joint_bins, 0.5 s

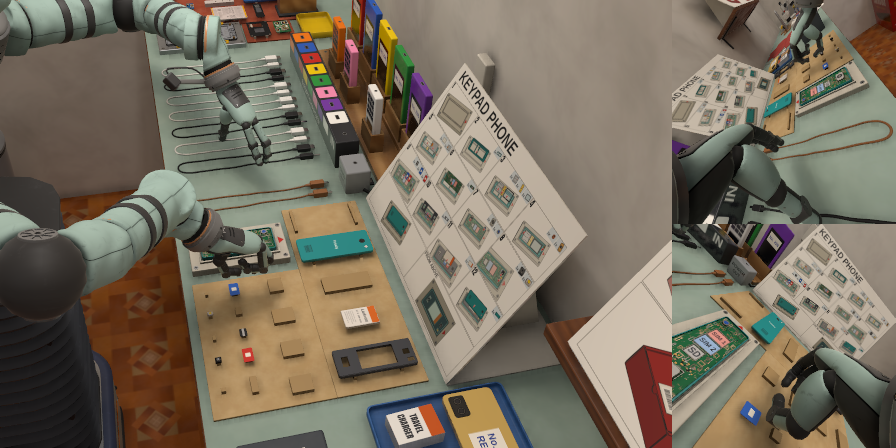R joints 118 90 -111 136 -152 69 -107, 505 -254 45, 6 0 -100, 100 -7 6, 5, tips 15 27 90, 15 52 91, 6 37 62. L joints 84 51 -52 108 96 -80 40, 546 35 72, 0 0 -100, -57 82 0, 81, tips 13 10 103, 18 -89 104, 3 -90 105. Torso joints 125. Base. Camera 396 -1106 922, 21 71 -67, 97 -25 4

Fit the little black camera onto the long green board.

114 216 123 140 145 89 73 15 128 128 128 128 128 128 128 128 128 128 128 128 128 128 128 128 255 128 128 128 128 128 128 128 128 128 128 128 128 128
